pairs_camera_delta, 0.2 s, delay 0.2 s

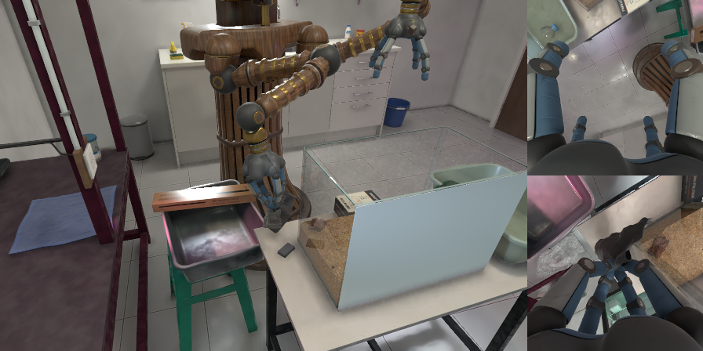R 29 84 1016, 23 88 41, 56 23 -80, 1, tips 0 -12 179, 12 3 179, -1 9 180, -9 -2 182. L 478 -382 1151, 1 85 53, -83 30 -47, 195, tips 0 110 179, 110 0 179, 0 -110 179, -110 0 179. Camera 1450, -1 -85 -52

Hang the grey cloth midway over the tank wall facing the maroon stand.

R: position x=-7 y=-13 z=-55 rotation rx=-1.9 ry=-16.2 rz=-6.0 grip=-1 thumb thumb_x=+0 thumb_y=+30 thumb_z=-22 index index_x=-43 index_y=-3 index_z=-35 middle middle_x=+1 middle_y=-44 middle_z=-38 ring ring_x=+48 ring_y=+2 ring_z=-41 | L: position x=+0 y=+0 z=+0 rotation rx=+0.0 ry=+0.0 rz=-0.1
